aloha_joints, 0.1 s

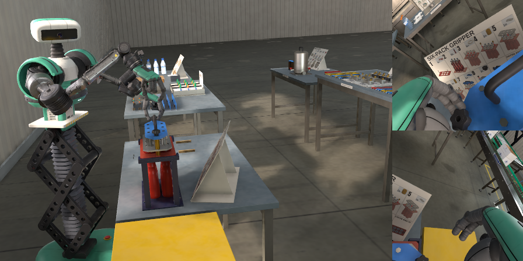R joints 72 51 -43 96 51 -94 40, 565 -301 483, 0 -1 -100, 98 -21 1, 46, tips 15 16 124, 24 78 125, 6 77 125, -10 40 66, -21 39 59. L joints 65 3 -66 90 23 -106 79, 494 -74 342, 0 0 -100, -96 -27 0, 29, tips 15 -23 124, 24 -66 125, 6 -67 126, -10 -40 66, -21 -39 59. Torso joints 356. Base. Camera 1010 -1846 799, -17 95 -28, 99 16 -5
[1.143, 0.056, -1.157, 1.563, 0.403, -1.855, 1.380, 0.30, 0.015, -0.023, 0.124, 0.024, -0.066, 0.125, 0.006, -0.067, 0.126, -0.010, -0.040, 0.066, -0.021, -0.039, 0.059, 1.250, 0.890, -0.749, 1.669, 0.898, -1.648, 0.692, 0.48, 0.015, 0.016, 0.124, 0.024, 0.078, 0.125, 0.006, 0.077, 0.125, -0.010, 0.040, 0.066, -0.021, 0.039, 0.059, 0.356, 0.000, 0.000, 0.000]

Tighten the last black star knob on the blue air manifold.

[1.142, 0.096, -1.159, 1.600, 0.435, -1.788, 1.296, 0.14, 0.016, -0.030, 0.123, 0.023, -0.062, 0.124, 0.006, -0.063, 0.124, -0.010, -0.040, 0.066, -0.021, -0.039, 0.059, 1.249, 0.890, -0.749, 1.670, 0.898, -1.648, 0.692, 0.48, 0.014, 0.017, 0.124, 0.023, 0.078, 0.125, 0.006, 0.077, 0.125, -0.010, 0.040, 0.065, -0.021, 0.039, 0.059, 0.356, 0.000, 0.000, 0.000]
